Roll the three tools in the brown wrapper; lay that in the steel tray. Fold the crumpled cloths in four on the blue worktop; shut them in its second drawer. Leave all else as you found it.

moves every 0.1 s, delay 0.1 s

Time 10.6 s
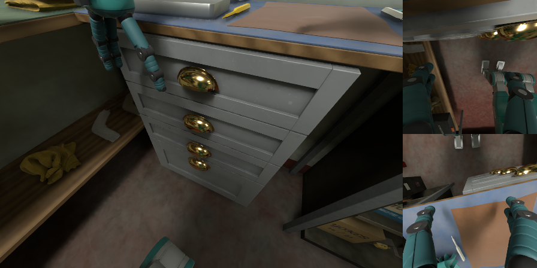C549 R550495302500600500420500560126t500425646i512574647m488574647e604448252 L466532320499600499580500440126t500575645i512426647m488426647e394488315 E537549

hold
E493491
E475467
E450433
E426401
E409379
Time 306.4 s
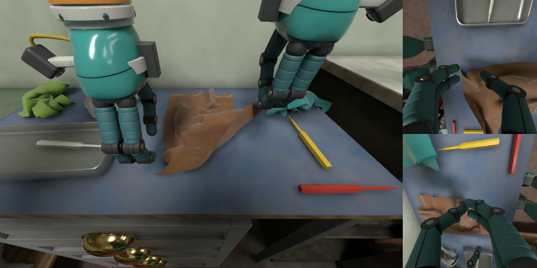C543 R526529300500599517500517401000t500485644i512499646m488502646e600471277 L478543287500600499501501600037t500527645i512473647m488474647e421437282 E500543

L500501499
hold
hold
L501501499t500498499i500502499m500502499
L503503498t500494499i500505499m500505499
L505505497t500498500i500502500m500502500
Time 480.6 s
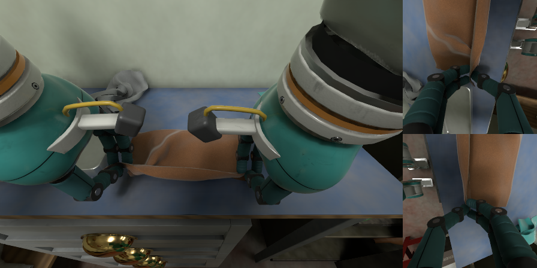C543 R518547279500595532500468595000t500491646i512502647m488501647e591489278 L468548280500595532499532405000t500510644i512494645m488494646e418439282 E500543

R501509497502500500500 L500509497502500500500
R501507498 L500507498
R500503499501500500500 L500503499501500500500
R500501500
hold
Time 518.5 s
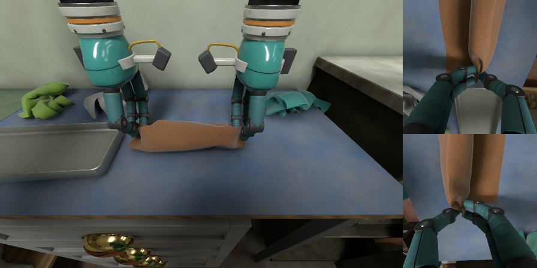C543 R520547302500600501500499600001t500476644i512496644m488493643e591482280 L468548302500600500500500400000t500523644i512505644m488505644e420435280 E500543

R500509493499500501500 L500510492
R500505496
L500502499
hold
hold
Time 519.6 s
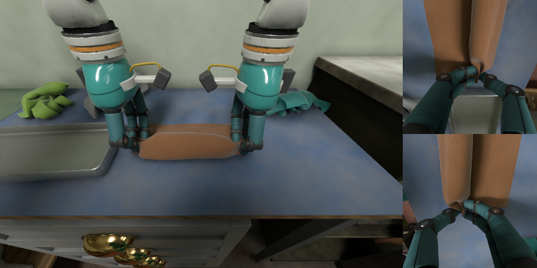C543 R520551300499600500500500600001t500476644i512496644m488493643e592486278 L468553300500600500500500400000t500523644i512505644m488505644e421438282 E500543

hold
hold
hold
hold
R500500500m500493496
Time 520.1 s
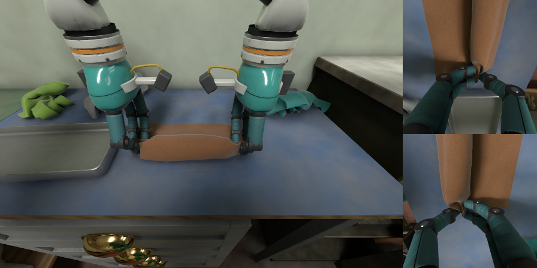C543 R520552300499600500500500600001t500476644i512496644m488493643e592486278 L468553300500600500500500400000t500523644i512505644m488505644e421439282 E500543

R500500499t500509497i500500499m500503500 L499501500t500492497i500498499m500498499
Rt500496500i500523503m500525504 L499501499t500505500i500476503m500476503
R500500499t500486501i500539502m500538503 Lt500515502i500466503m500466503
R501500499t500482502 L500500499t500519502i500462502m500464502
R501500498t500488501i500524500m500525500 L501500499m500475500
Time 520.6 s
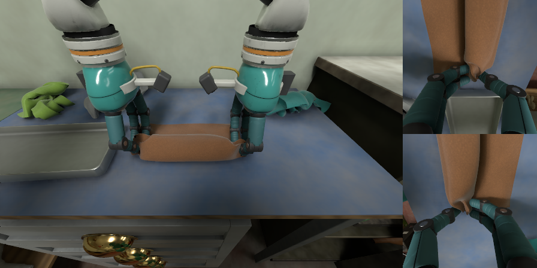C543 R520552299499600500500500600035t500469645i512522647m488520647e592486278 L468553299500600500500500400033t500531645i512481647m488481647e421439282 E500543

L501500499t500505501i500487500
R500500499 L500500498
R500500499i500502500
R500500498 L500500499
L500500499
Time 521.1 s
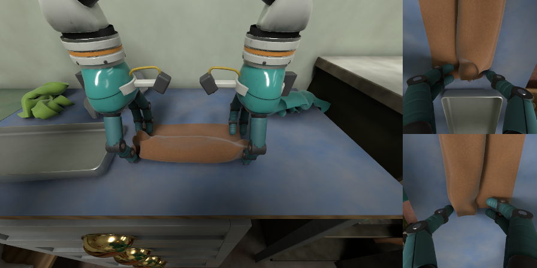C543 R520552298499600500500500600060t500461645i512538647m488537647e592486278 L468553298500600500500500400060t500539646i512462647m488462646e421438282 E500543

R501500499 Lt500500499
R501500498 L500500499
L500500498
R500500499
R500500499 L500500499
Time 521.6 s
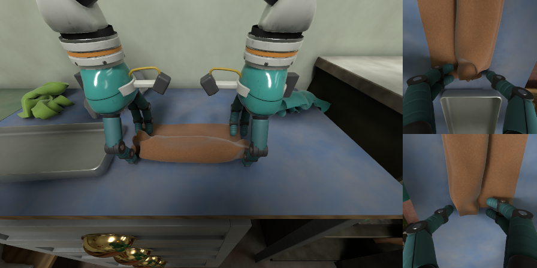C543 R521552298499600500500500600060t500461645i512538647m488538647e592486278 L468553298500600500500500400060t500539645i512462647m488462646e421438282 E500543

R500501498 L500500499
hold
R500500499
hold
hold
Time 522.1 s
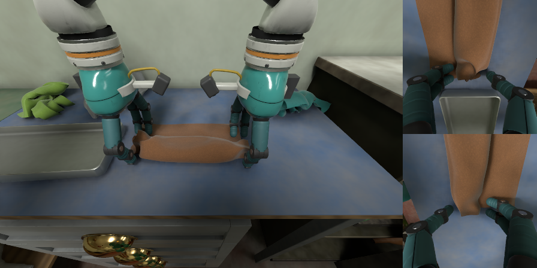C543 R521552297499600500500500600060t500461645i512538647m488538647e593486278 L468553297500600500500500400060t500539645i512462647m488462646e421438281 E500543

hold
R500497500 L500497499
R500492500 L500493499
R501487500 L499487500
R501484501 L499484500e497488495
R499484502 L500484501e498488495
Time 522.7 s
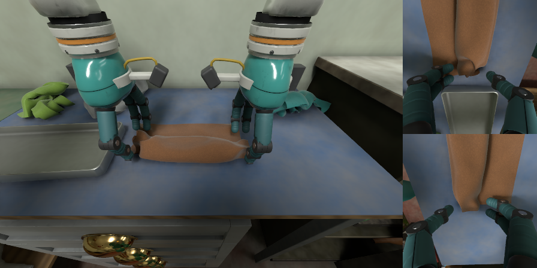C543 R521548297499600500500500600060t500461645i512538647m488538647e593485278 L468549297500600500500500400060t500539645i512462647m488462646e420436280 E500543

R499486503 L500486503
R499489507500500499500 L500489506
R498492510 L500493508
R496496513 L501496512
R496500516 L501499515
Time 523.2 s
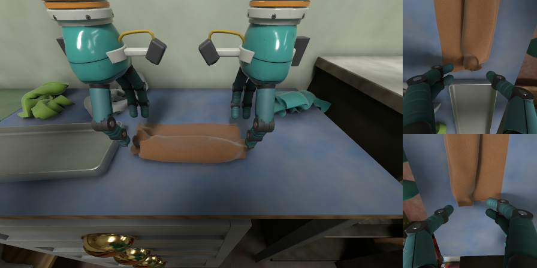C543 R520542301500600500500500600060t500461645i512538647m488538647e591481280 L468543301500600500500500400060t500539645i512462647m488462646e418432279 E500543

R496502517 L501501517
R496502518 L501502517
R496501518 L501502517
R496501517 L501502517
R497502514 L501501514
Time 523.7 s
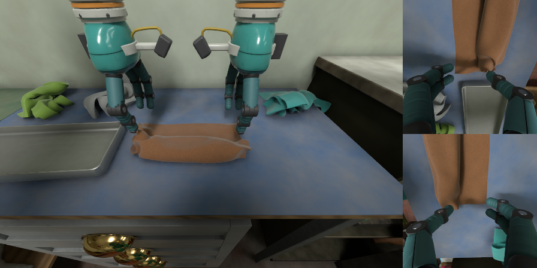C543 R518542310500600500500500600060t500461645i512538647m488538647e587481281 L468544309500600500500500400060t500539645i512462647m488462646e419436280 E500543

R498502509 L501501509
R499500505 L501500505
hold
hold
hold
R500503500t500508500i500495500m500495500 L499502500t500492500i500505499m500508500
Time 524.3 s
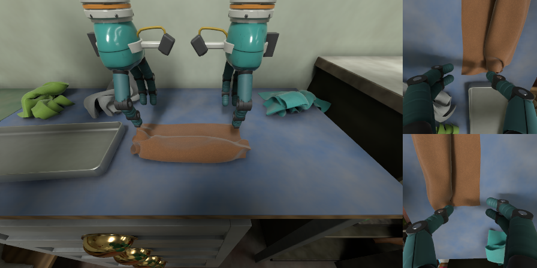C543 R517543313500600500500500600060t500461645i512538647m488538647e585481282 L469544313500600500500500400060t500539645i512462647m488462646e420438281 E500543

R500505501t500510500 L499504500t500490500m500510500e503500501
R499507502t500505500i500495500m500495500 L498508501t500495500i500505500m500505500
R499509503t500504500i500495500m500495500 L499509502499500500500t500496500i500505500m500505500
R499511503499500500500i500494500m500495500 L498511501
R500510503t500504499i500497499m500498499 L498511501t500499500i500501500m500501500
